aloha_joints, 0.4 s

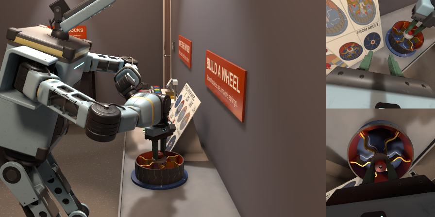R joints 87 37 -80 101 -107 90 106, 472 -165 92, 0 0 -100, -69 -73 0, 30. L joints 94 44 -97 135 -149 60 65, 423 61 158, 54 -46 -70, -64 -76 1, 44. Torso joints 467. Camera 496 -1443 630, -1 96 -27, 100 1 0
[1.649, 0.774, -1.694, 2.350, -2.603, 1.045, 1.126, 0.40, 1.524, 0.639, -1.397, 1.768, -1.868, 1.576, 1.858, 0.27, 0.467]

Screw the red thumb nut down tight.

[1.649, 0.773, -1.694, 2.350, -2.602, 1.046, 1.126, 0.40, 1.449, 0.629, -1.300, 1.771, -1.921, 1.633, 2.722, 0.01, 0.467]
